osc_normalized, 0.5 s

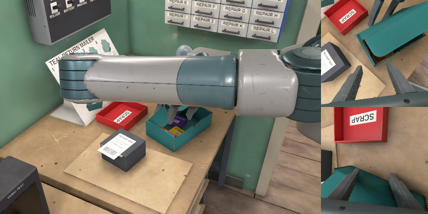R 686 29 47, -5 47 -88, 17 -87 -47, 76. L 494 125 172, 39 -11 -91, -29 -96 -1, 62. Base. Camera -111 737 794, 63 -54 -56, -65 -76 2

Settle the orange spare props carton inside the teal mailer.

[-0.001, 0.002, 0.001, 0.000, 0.000, 0.000, -0.18, 0.112, 0.096, -0.435, -0.372, -0.162, 0.509, 0.11, 0.000, 0.000, 0.000]
